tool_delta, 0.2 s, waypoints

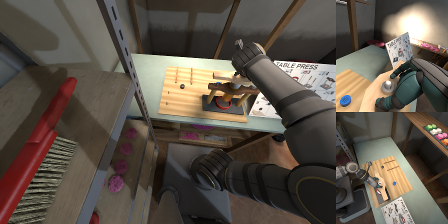R 338 341 398, 5 84 55, 100 -3 -4, 34, tips 13 6 104, 12 68 105, 6 37 59. Base. Camera 1393, 0 86 51, 100 0 0

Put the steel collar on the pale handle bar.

R500499500500500500501t499500500i500501500m500500502 B500500500
